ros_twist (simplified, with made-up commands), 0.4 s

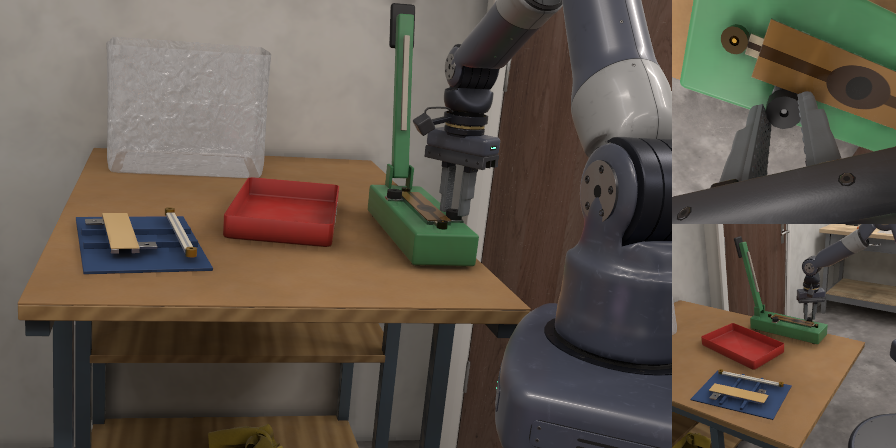R 333 -403 83, 0 0 -100, 93 -37 0, 24. Base. Camera 93 932 402, 30 -92 -26, -94 -33 8

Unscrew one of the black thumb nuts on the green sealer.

twist: {linear: {x: 0.001, y: -0.001, z: 0.001}, angular: {x: -0.01, y: -0.01, z: 2.24}}
gripper: {position: 0.000}
cmd_vel: {linear: {x: 0.000, y: 0.000}, angular: {z: 0.000}}
